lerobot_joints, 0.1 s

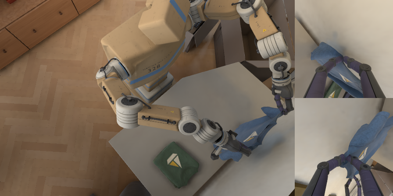R joints 135 13 -120 68 -32 13 -15, 650 -63 1152, 72 45 -52, -65 20 -73, 0, tips 0 -3 146, 0 8 148. L joints 136 11 -118 60 -58 14 -61, 651 177 1136, 72 -11 -68, 59 -41 69, 0, tips 0 5 147, 0 -11 147. Torso joints 390. Base. Camera 419 -358 1941, -22 17 -96, 65 76 -2
{"right_j1.pos": 134.7, "right_j2.pos": 12.6, "right_j3.pos": -119.6, "right_j4.pos": 68.4, "right_j5.pos": -31.8, "right_j6.pos": 12.9, "right_j7.pos": -15.4, "right_grip.pos": 0, "right_thumb_x.pos": 0.0, "right_thumb_y.pos": -3.2, "right_thumb_z.pos": 146.2, "right_index_x.pos": 0.0, "right_index_y.pos": 8.3, "right_index_z.pos": 148.0, "left_j1.pos": 136.1, "left_j2.pos": 10.9, "left_j3.pos": -118.1, "left_j4.pos": 59.5, "left_j5.pos": -57.6, "left_j6.pos": 14.1, "left_j7.pos": -61.1, "left_grip.pos": 0, "left_thumb_x.pos": 0.0, "left_thumb_y.pos": 5.3, "left_thumb_z.pos": 146.8, "left_index_x.pos": 0.0, "left_index_y.pos": -10.7, "left_index_z.pos": 147.5, "t1.pos": 389.7, "forward.pos": 0.0, "left.pos": 0.0, "turn_left.pos": 0.0}

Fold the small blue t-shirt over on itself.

{"right_j1.pos": 134.7, "right_j2.pos": 12.7, "right_j3.pos": -119.6, "right_j4.pos": 68.5, "right_j5.pos": -31.8, "right_j6.pos": 12.8, "right_j7.pos": -15.4, "right_grip.pos": 0, "right_thumb_x.pos": 0.0, "right_thumb_y.pos": 20.5, "right_thumb_z.pos": 131.8, "right_index_x.pos": 0.0, "right_index_y.pos": -28.2, "right_index_z.pos": 124.2, "left_j1.pos": 136.1, "left_j2.pos": 10.9, "left_j3.pos": -118.1, "left_j4.pos": 59.5, "left_j5.pos": -57.7, "left_j6.pos": 14.1, "left_j7.pos": -61.2, "left_grip.pos": 0, "left_thumb_x.pos": 0.0, "left_thumb_y.pos": -19.2, "left_thumb_z.pos": 132.0, "left_index_x.pos": 0.0, "left_index_y.pos": 25.2, "left_index_z.pos": 125.6, "t1.pos": 389.7, "forward.pos": 0.1, "left.pos": 0.0, "turn_left.pos": 0.0}
